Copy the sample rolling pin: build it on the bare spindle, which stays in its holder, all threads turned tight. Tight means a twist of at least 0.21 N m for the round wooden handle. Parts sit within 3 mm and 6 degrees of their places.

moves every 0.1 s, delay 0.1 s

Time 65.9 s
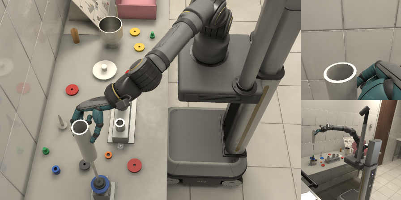C557 R462697350473568432407500537023t512513605i512560605m505538552e542675440

R499524502
R499537501
R499548501
R500555501
R500559502
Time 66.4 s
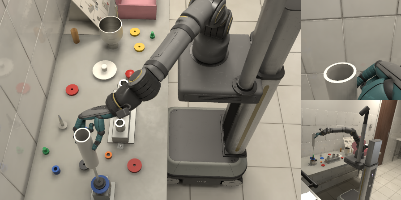C557 R462714349473568431407501537023t511513605i512560605m505538552e543675439

R500560502
R500560502
R500559502
R500557502
R500549502e507517480
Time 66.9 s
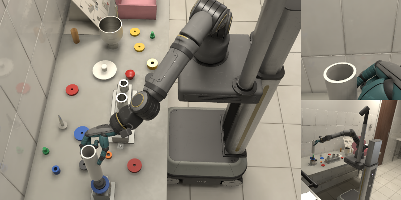C557 R462736350473568431407501537023t511513605i512560605m505538552e544680433

R500539501
R500527501
R499518501
R499513502
R500510502
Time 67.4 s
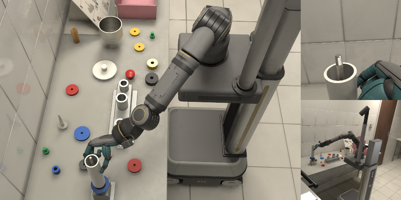C557 R462748350473568431407501537023t511513605i512560605m505538552e546685428

R500507501
R500503501
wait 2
R499501501500500500500t500507499i501493499
Rt499500500i500499500
R499501501500499501500t500499500i500501500
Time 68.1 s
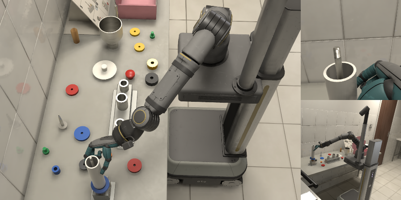C557 R462749350473567431407501537025t512512605i513561606m505538552e546685427

Rt500498500i500502500
R500501501t500498500i500502500
R500500501500500500500t500497500i500503500
R500499502t500493500i500509500m500499504
R500497503500501499500t500490500i500513500m500498506
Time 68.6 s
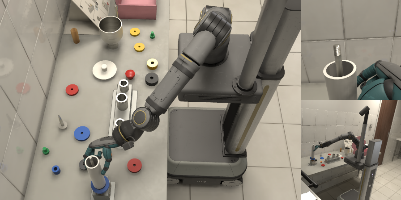C557 R462750350473567431407500537031t512509605i512566606m505537553e547686427

R503494511t500493500i500511500m500499507
R506491520m500500505
R509491533m500501504
R509496542499501500500
R502512543500505500500m500500502e526497500
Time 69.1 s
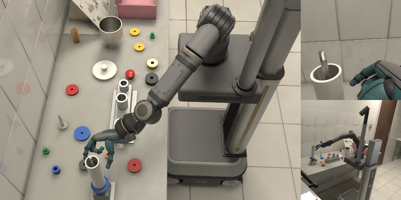C557 R465747358473567431407501537043t512502605i512576606m505537561e551680431

R494531538501510500500e521514485
R486546532501514500500e513529473
R482554528501515500500e506539468
R480557527501514500500e501543469
R480558527501514500500e496546472
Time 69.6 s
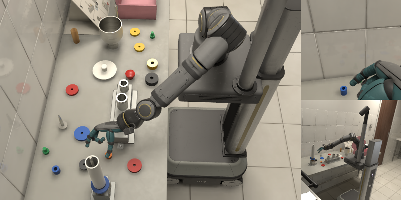C557 R460764371463568437414501552043t512501605i512576606m505536562e557690422

R481558526502513500500e491544477
R482555525502513499500e487541482
R485546521501511499500e486534487
R488535517500509500500
R492522511500505500500
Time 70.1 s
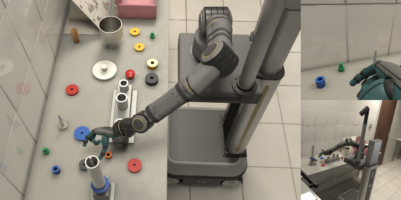C557 R453784380453569445424500565043t512501605i512576606m505536562e553706415

hold
hold
hold
hold
R496505497t500503500i500497500
R492512493
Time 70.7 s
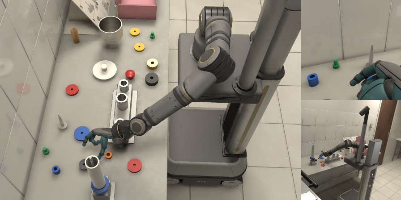C557 R452788381452569446425500567042t512502605i512576606m505536562e552708414

R489518489t500503500
R487521487i500498500
R488520487500500500500t501507500i501493500m500500498
R489518489t500499500i500501500m499500500
R490516490t500505500i500495500m500500499
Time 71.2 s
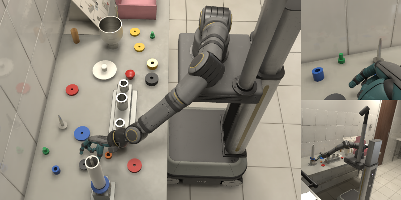C557 R447796376452570447426500567035t513507605i513571606m505536561e544715414

R491513491t500498500i500503500m500500501
R494509494
hold
hold
hold
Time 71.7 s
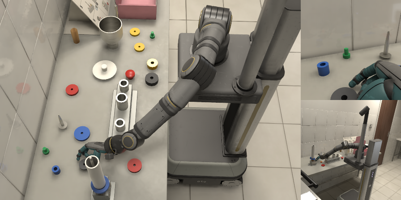C557 R445799374452569446426500567036t513506605i513572606m505536562e540718415

hold
Rt500504500i500497500
hold
Ri500497500
Rt500503500i500496500
Rt500503500i500496500
Rt500503500i500496500
Rt500503500i500495500
Rt500504500i500495500
Rt500504500i500494500
Rt500501500i500499500
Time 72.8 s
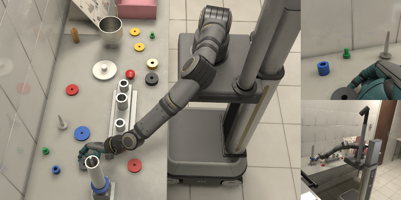C557 R445799374452569446426500567025t513513605i513563606m505536562e540718415

Rt500503499i500495499
Rt500508499i501491498m500500498
Rt500511498i501488497m500500497
Rt501511498
R499494501t501512498i501489498m500500497
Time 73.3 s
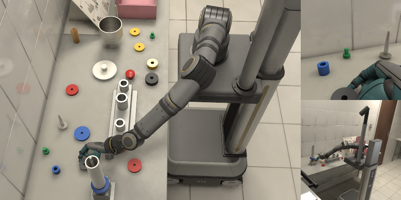C557 R445799374452569446426500567023t512514604i513561605m505537560e540718415

R500483501m500500497
R500472500
R501463499500499500500m500500497
R502455498500497500500
R503445496500495500500e508458511
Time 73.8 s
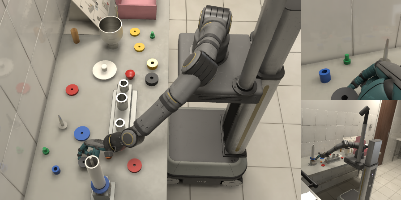C557 R445790373452569446425500566022t513514604i513561605m505537556e541710416

R504437495500494500500m500500498e508454515
R504432494500493500500
R504429494500493500500
R504428494500493500500m500501499
R505428494500493500500
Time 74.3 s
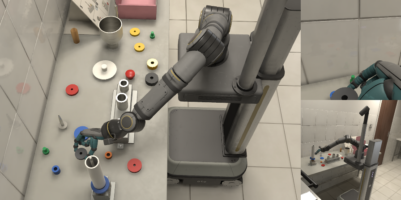C557 R447765371457569442420500560022t513514604i513561605m505537554e542691424

R505428494500493500500
R505428493500492500500e498466534
R505427493500492500500e499471533
R507430489500491500500e499477529
R512434483500490499500e499482524
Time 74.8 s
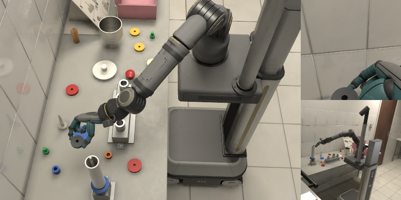C557 R449736368463570438414499551023t513514604i513561605m505538553e542677438

R519446473500490499500
R527465462500490500500
R530485458499492500500
R527500462499494500500
R519505474499496500500
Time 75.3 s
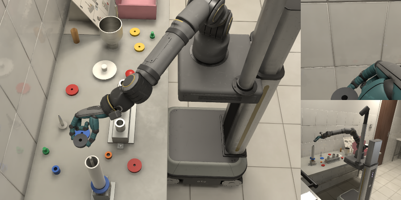C557 R459720355471570434408500540023t513514604i513561605m505538553e542676439

R511504486
hold
hold
hold
hold
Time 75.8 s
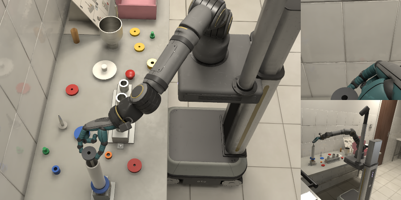C557 R463721349473569433407500537023t513514604i513561605m505538553e543677437

R499503501
R499505501
R499508501
R499508501
R500509501
R500509502
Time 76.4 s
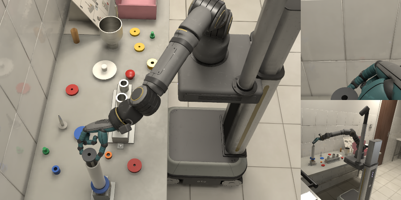C557 R462724349473569433407500537023t513514604i513561605m505538553e542677437

R500512502
R499514502
R499511501
hold
hold
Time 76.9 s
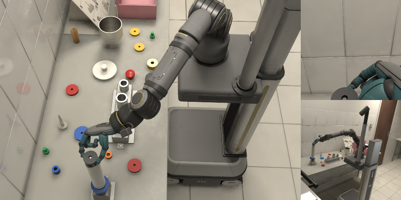C557 R462729349473569433407500537023t513514604i513561605m505538553e543678436

hold
hold
R500507501
R500514501
R500518501
R499516501
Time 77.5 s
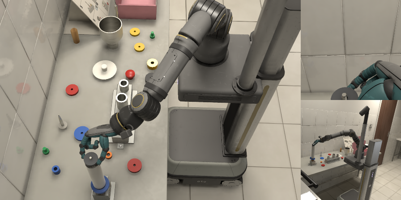C557 R463732349473569433407500537023t513514604i513561605m505538553e543679435

R499510501
hold
hold
hold
Rt500506499i500494499
R500500501501499500500t499500500i499500500
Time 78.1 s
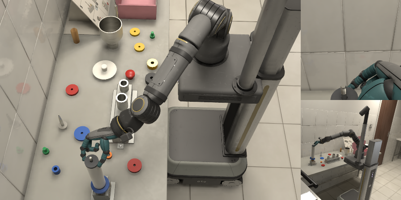C557 R462735349473569433407500537023t513514604i513561605m505538553e543680434

Rt500499500i500501500
R500500501501499501500t500498500i500502500
R499500502500500500500t500498500i501502500
R500498504t500497500i500502500
R503495511499501499500t500492500i500509500m500499503e507493505
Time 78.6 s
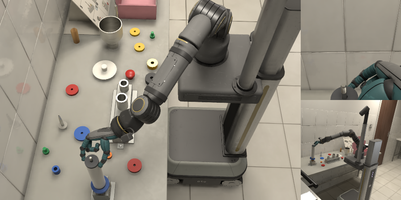C557 R462735350473570434407499537027t513511604i513564605m505538553e543679434

R507491520t500488500i500514500m500499506
R510489533t500485500i500517500m500499506
R510491542500501500500t500490500m500500505
R507500542501506499500m500500504
R502510536502511498500
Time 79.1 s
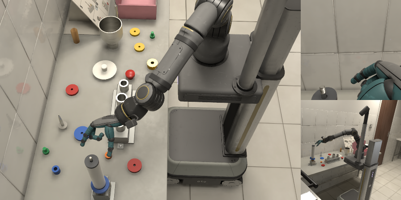C557 R466732361472569433408500538052t513496604i513583605m505536560e548672442

R497524531502517497500
R492534531503521497500
R489541533503523497500e500514480
R487544535503523497500e498517478
R487545535503523496500e496519477
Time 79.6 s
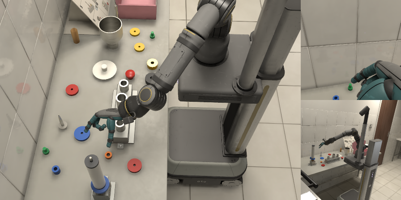C557 R463745374459573445421502562052t513495604i513583605m505536562e549675438

R487545534503523496500
R487545534503523496500
R486546534503523497500
R486546534503523497500
R486546534503523497500
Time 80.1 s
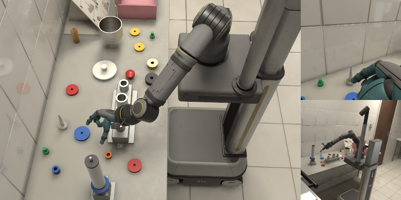C557 R457764388448577463445502583052t513495604i513583605m505536562e545684429

R486545534503523496500
R487545534502523496500
R487544533502523496500e477535487
R488542531502521497500
R490535526502518497500
